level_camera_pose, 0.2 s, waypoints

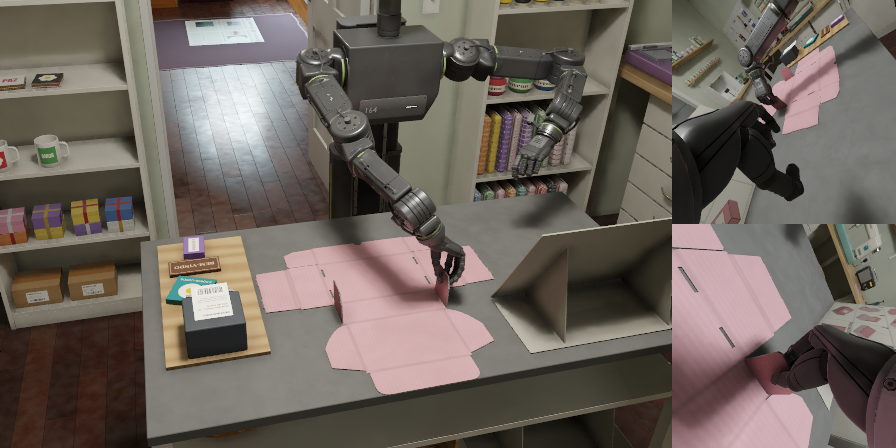R 255 918 1276, 0 97 -25, 89 12 44, 0, tips 13 32 105, 18 45 106, 3 43 106, -11 42 102, -24 44 92. L 484 821 1575, -14 98 -14, 70 20 68, 31, tips 13 -9 91, 13 -69 91, 5 -37 62, -8 -34 56, -18 -33 50. Base. Camera 975, 1 52 85, 100 -1 0
R564730569500597475589512544000t500500500i500500500m500500500r500500500l500500500 L621705644486598486570520568031t500500500i500500500m500500500r500500500l500500500 B500500500

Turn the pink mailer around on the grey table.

Rt505535478i498480489m501492494r500498500l501497500 Lm501500499
